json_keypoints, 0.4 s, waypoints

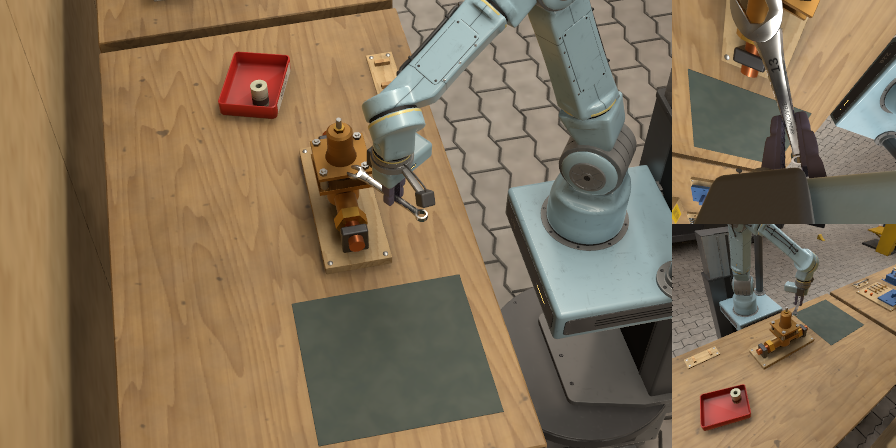R 458 80 165, 2 -3 -100, -82 -58 0, 12. Base. Camera 693 1210 1480, -8 -64 -77, -98 18 -5
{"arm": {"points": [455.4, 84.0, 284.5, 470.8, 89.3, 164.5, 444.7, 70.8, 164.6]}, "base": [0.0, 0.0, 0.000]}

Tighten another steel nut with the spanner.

{"arm": {"points": [495.1, 86.5, 278.1, 505.2, 87.1, 158.1, 487.6, 77.6, 158.2]}, "base": [0.0, -0.2, 0.000]}
